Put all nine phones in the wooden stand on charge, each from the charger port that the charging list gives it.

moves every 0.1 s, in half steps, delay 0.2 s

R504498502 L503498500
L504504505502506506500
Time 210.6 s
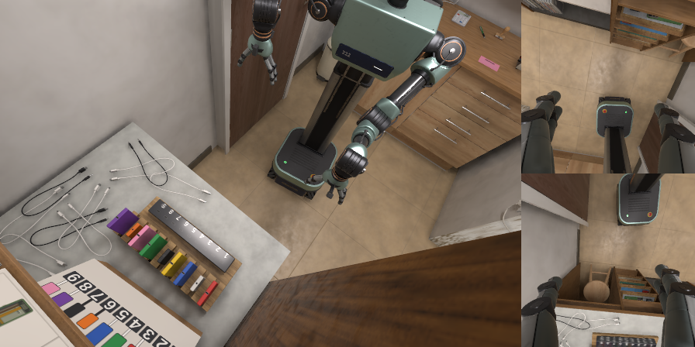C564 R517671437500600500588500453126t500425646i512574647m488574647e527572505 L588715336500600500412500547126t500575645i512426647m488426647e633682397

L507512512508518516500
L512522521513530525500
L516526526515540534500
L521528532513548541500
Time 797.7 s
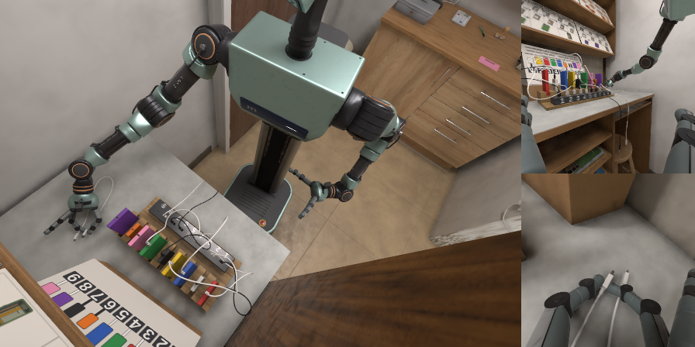C564 R369743297495562422407468480051t500486646i512604628m488504644e430683392 L561726338403480488487505599126t500596632i512397628m488397628e640673386

Rt500513493
hold
hold
hold
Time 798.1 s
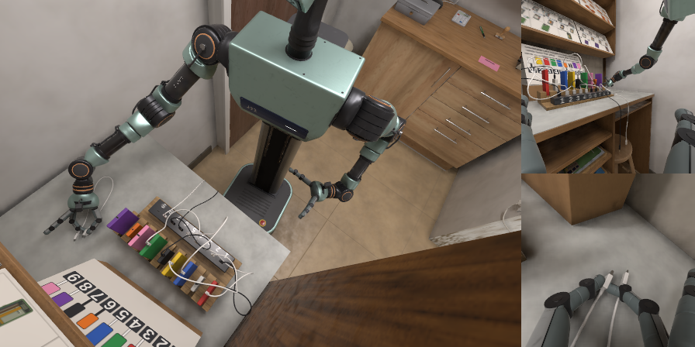C564 R369743297495562422407468480049t500488645i512604628m488504644e430683392 L561726338403480488487505599126t500596632i512397628m488397628e640673386

Rt500501501m500489493
Rt500503500m500487492
Rt500506498
Rt500511494m500489493
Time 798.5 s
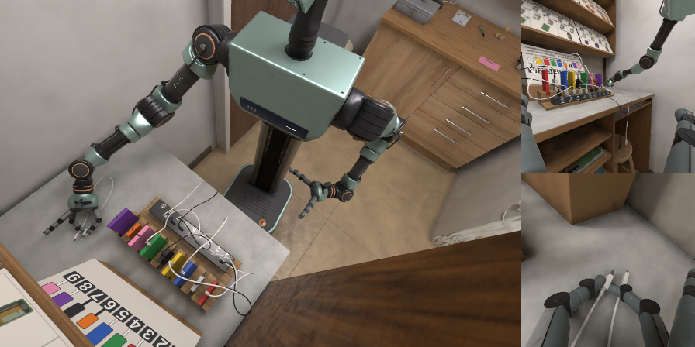C564 R369743297495563422407468480049t500488645i512604628m488504644e430683392 L561726338403480488487505599126t500596632i512397628m488397628e640673386

Rt500513494
Rt500514493
Rt500515492
hold
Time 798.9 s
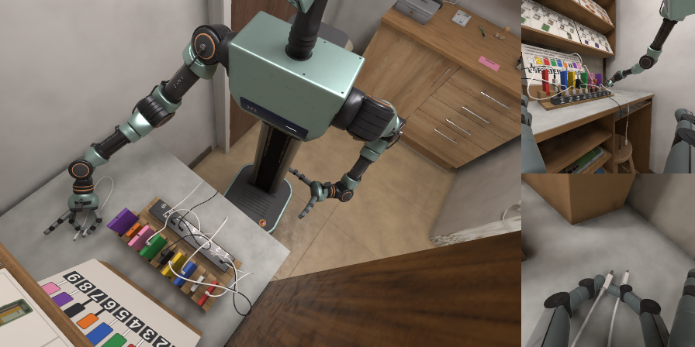C564 R369743297495563422407468480049t500488645i512604628m488504643e430683392 L561726338403480488487505599126t500596632i512397628m488397628e640673386

hold
R500474500497500497500
R500446500498502491500
R508418504495504475500
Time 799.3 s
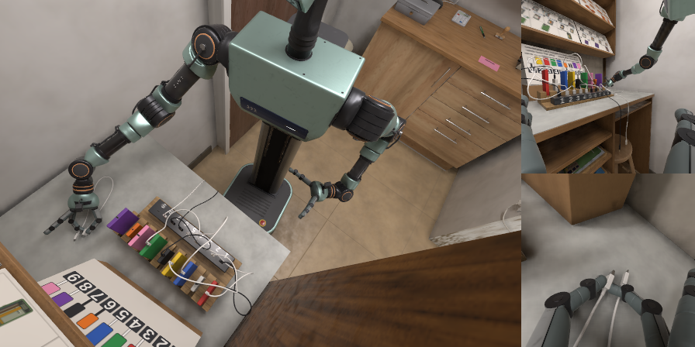C564 R369743297495563422407468480047t500490643i512604628m488506643e430683392 L561726338403480488487505599126t500596632i512397628m488397628e640673386

R519400507494506458500
R532392510493504441500
R540394514492504428500
R541402515493502425500
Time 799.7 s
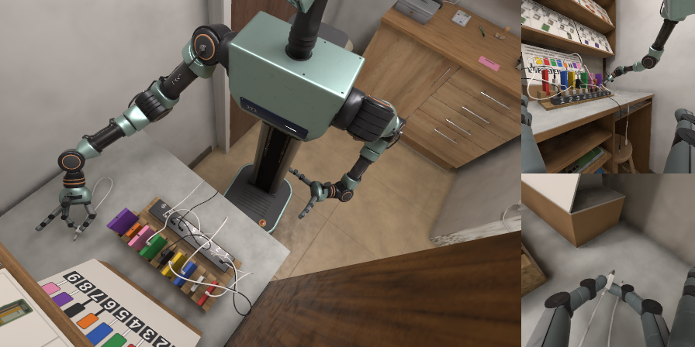C564 R371727297504560420403484484047t500490643i512604628m488506643e427682397 L561726338403480488487505599126t500596632i512397628m488397628e640673386

R542400517496498423500
R541400518497496424500
R535400520497494424500
R532392523499490423500
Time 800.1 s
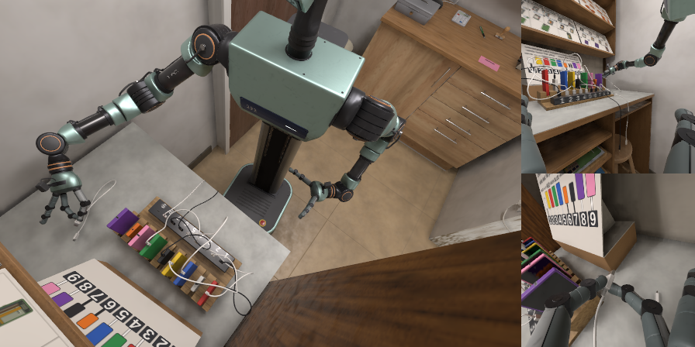C564 R380705300532546417408537485047t500490643i512604628m488506643e421676401 L561726338403480488487505599126t500596632i512397628m488397628e640673386

R529392525500488425500
R523390528501486426500
R519390529502482431500
R519386529504478436500
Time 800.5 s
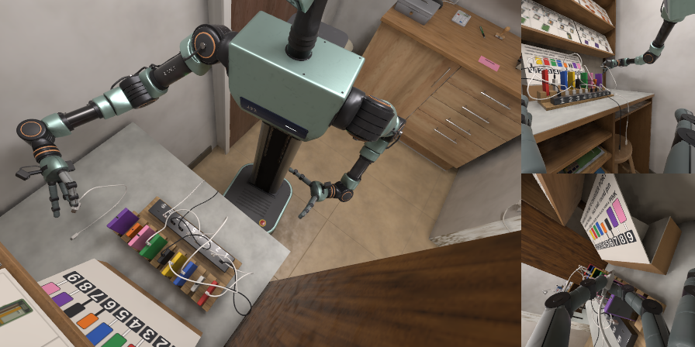C564 R388682305556520420444580481047t500490643i512604628m488506643e417671401 L561726338403480488487505599126t500596632i512397628m488397628e640673386

R519388529505474444500
R521386532507472452500
R524386535506470464500
R532390538506470476500
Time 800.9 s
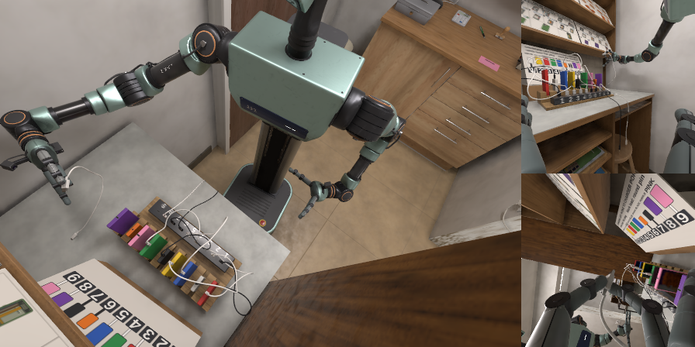C564 R392657311571492430490597479047t500491643i512604628m488506643e415667399 L561726338403480488487505599126t500596632i512397628m488397628e640673386

R540396539507470486500
R550398544508470494500
R560404547510470502500
R569414549509472511500
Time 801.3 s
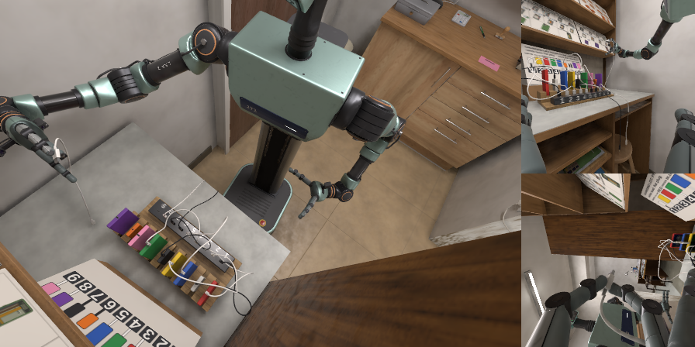C564 R398633319582480446514598485047t500491643i512604628m488506643e412662398 L561726338403480488487505599126t500596632i512397628m488397628e640673386

R576424554510472515500
R587434558514472520500
R594448560515474524500
R595466561515476527500
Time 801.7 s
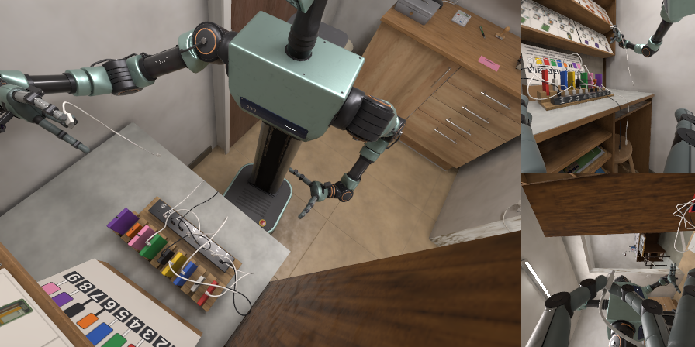C564 R411617329591487461511599494047t500491643i512604628m488506643e409657401 L561726338403480488487505599126t500596632i512397628m488397628e640673386

R601478565517476530500
R601494565521478532500
R599508566522478533500
R595522567524480532500
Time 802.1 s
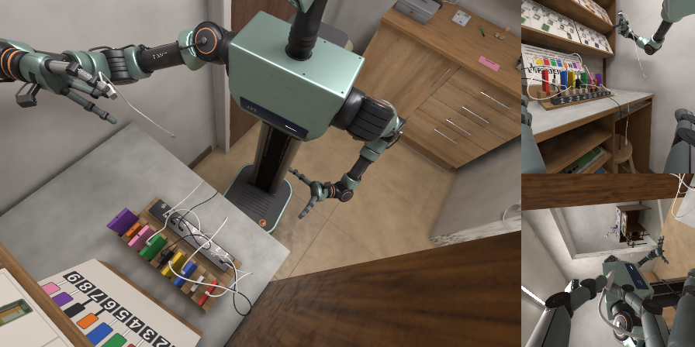C564 R431608342597509479492599507047t500491643i512604628m488506643e407652407 L561726338403480488487505599126t500596632i512397628m488397628e640673386

R589534566524482532500
R585546567527482535500
R578558568527484535500
R568570566528486534500
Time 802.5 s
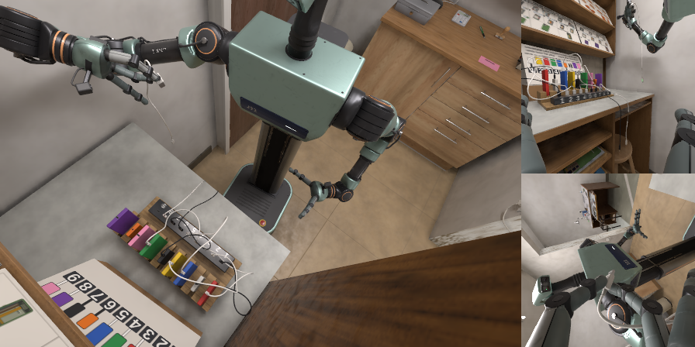C564 R454613359593538500463590522047t500491643i512604628m488506643e406648412 L561726338403480488487505599126t500596632i512397628m488397628e640673386

R558580564528486534500
R548588551526490531500
R538598536523496525500
R525606508516504516500
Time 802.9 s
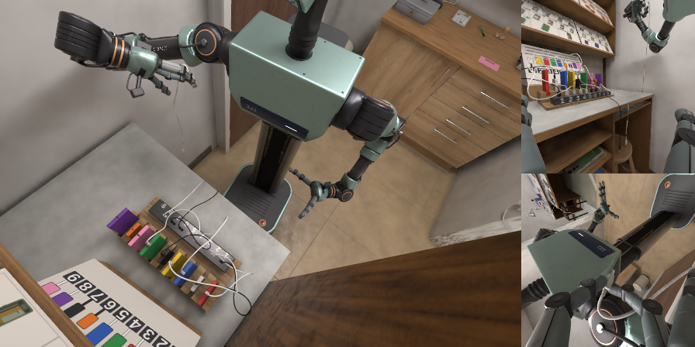C564 R469628374579558521438571534047t500491643i512604628m488506643e406649416 L561726338403480488487505599126t500596632i512397628m488397628e640673386

R513608481509512508500
R503608463505518503500
R497606456501520502500
R494610455500524503500
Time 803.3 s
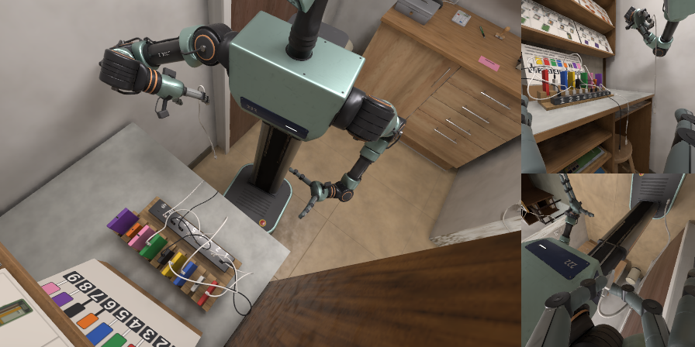C564 R475652376572564528431557545047t500491643i512604628m488506643e411659421 L561726338403480488487505599126t500596632i512397628m488397628e640673386

R493608464501524507500
R491610471500524510500
R490614475499526514500
R490612475495530522500
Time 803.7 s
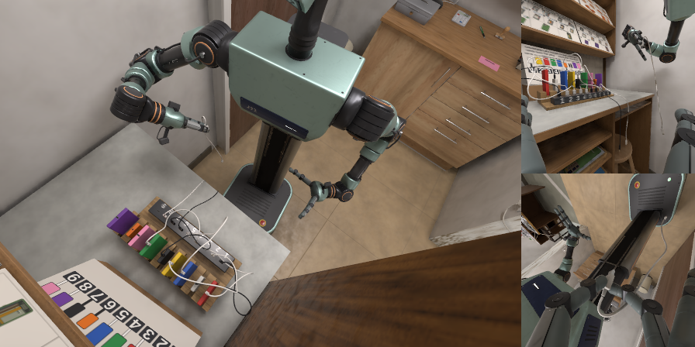C564 R474676367574565517439556556047t500491643i512604628m488506643e422672428 L561726338403480488487505599126t500596632i512397628m488397628e640673386

R486604467492534528500
R472582445489544530500
R457554424488552526500
R440534415492554515500
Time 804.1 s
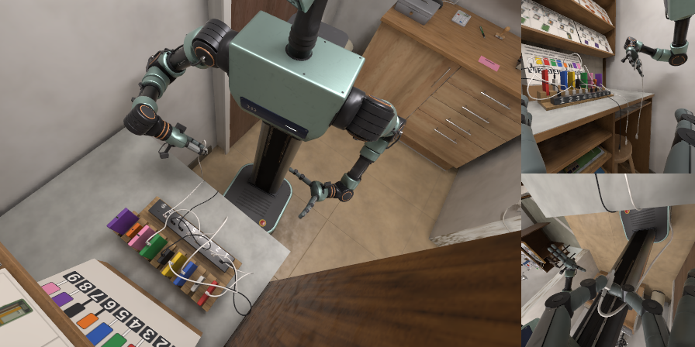C564 R471698362569573502445550567047t500491643i512604628m488506643e432679437 L561726338403480488487505599126t500596632i512397628m488397628e640673386

R423522413497554505500
R411518418502552496500
R406516425504550489500
R406518427506548485500
